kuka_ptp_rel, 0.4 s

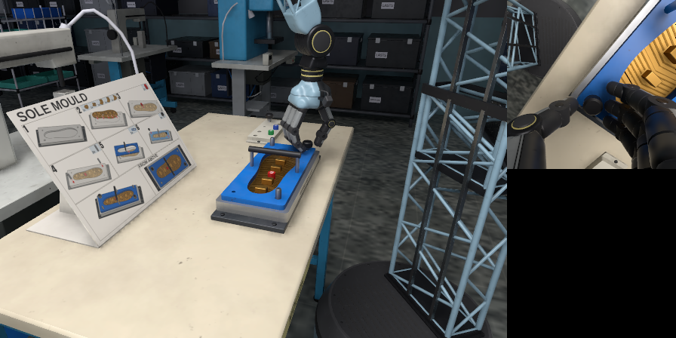R joints 9 85 -8 124 -17 -30 3, 359 -115 75, 0 0 -100, 100 4 0, 39, tips 0 -32 176, 30 30 178, 0 30 178, -30 30 178. Torso joints 977. Camera 773 834 454, -23 -88 -42, -97 26 0

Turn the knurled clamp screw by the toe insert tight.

PTP_REL {A1 -14.48, A2 3.68, A3 -9.84, A4 0.00, A5 -13.59, A6 -6.76, A7 -22.49}
GRIP(39.3)
